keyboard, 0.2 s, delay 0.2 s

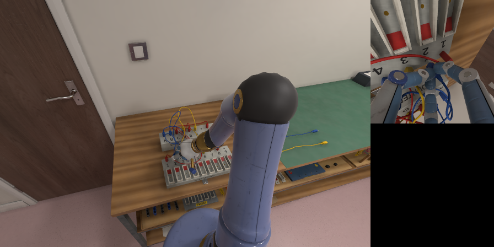R -41 641 453, -57 78 25, -73 -63 27, 2, tips 0 -3 142, 12 4 146, -10 2 146. Base. Head -15 44. Camera 1509, 0 69 72, 100 0 0

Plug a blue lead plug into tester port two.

> f4 z5
